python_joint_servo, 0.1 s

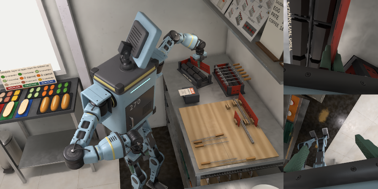R joints 87 67 -91 136 77 -85 70, 298 -270 133, 0 0 -100, 0 -100 0, 110. L joints 79 113 -115 58 124 -59 88, -9 828 87, 0 0 -100, 42 91 0, 3. Torso joints 509. Base. Camera 1041 -862 1337, -58 54 -61, 74 67 -12
right.servo_j([1.510, 1.167, -1.582, 2.375, 1.352, -1.482, 1.217])
right.gripper.move(0.110)
left.servo_j([1.377, 1.978, -2.013, 1.015, 2.169, -1.027, 1.541])
left.gripper.move(0.003)
torso.move(0.509)
base.move(0.000, 0.000, 0.000)

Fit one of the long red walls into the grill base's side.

right.servo_j([1.513, 1.160, -1.581, 2.377, 1.353, -1.487, 1.226])
left.servo_j([1.404, 1.958, -2.057, 0.993, 2.187, -1.014, 1.525])
left.gripper.move(0.000)
